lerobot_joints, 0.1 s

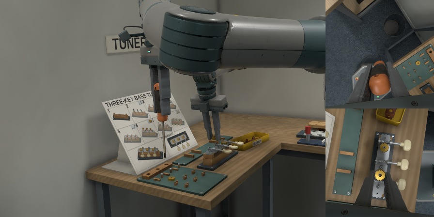R joints 83 21 -95 108 -97 99 6, 522 -90 106, -3 -24 -97, -99 14 -1, 23. L joints 97 63 -79 118 101 -104 111, 502 350 300, -1 0 -100, 80 -59 0, 33. Torso joints 788. Base. Camera 67 1153 475, 47 -86 -19, -88 -46 -6
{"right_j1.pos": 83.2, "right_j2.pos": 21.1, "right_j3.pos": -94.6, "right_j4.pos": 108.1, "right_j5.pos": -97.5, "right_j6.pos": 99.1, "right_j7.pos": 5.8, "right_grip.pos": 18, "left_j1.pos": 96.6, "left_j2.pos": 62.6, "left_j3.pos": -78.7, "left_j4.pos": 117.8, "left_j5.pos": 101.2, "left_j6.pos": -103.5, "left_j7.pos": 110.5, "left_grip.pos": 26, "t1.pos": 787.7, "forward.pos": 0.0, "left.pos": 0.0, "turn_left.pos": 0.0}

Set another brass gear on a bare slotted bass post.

{"right_j1.pos": 83.3, "right_j2.pos": 21.8, "right_j3.pos": -95.1, "right_j4.pos": 108.8, "right_j5.pos": -97.0, "right_j6.pos": 100.1, "right_j7.pos": 5.9, "right_grip.pos": 0, "left_j1.pos": 96.6, "left_j2.pos": 62.6, "left_j3.pos": -78.7, "left_j4.pos": 117.8, "left_j5.pos": 101.2, "left_j6.pos": -103.5, "left_j7.pos": 110.5, "left_grip.pos": 18, "t1.pos": 787.8, "forward.pos": 0.1, "left.pos": -0.1, "turn_left.pos": 0.0}
